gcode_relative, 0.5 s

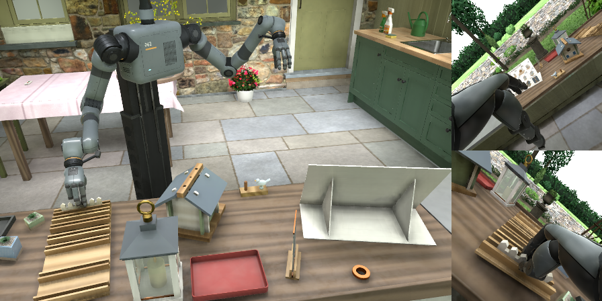R 347 -590 884, 24 -15 -96, 82 -49 28, 5, tips 16 30 123, 24 52 125, 6 52 124, -13 41 59. L 504 399 1205, 17 -13 -98, -74 63 -22, 96, tips 17 13 122, 29 -106 123, 6 -107 125, -18 -107 121. Base. Camera 1466 -963 1640, -62 63 -47, 72 69 -3

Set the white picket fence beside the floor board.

T1 G91 G1 X29.5 Y49.4 Z92.7 A6.7 B2.5 C-1.3 S0.0
T1 M100 (thumb) -0.2 1.4 0.3
T1 M100 (index) 0.0 -0.1 -0.5
T1 M100 (middle) 0.0 0.9 0.8
T1 M100 (ring) -0.1 1.8 -2.6
